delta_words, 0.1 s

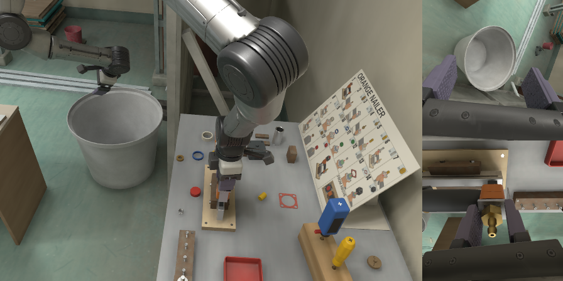R 92 703 618, 0 100 0, 15 0 -99, 33. L -368 753 1127, -59 72 35, -17 -54 82, 94. Base. Camera 891, 5 67 74, 100 -8 0

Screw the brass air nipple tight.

R right 0 close 5
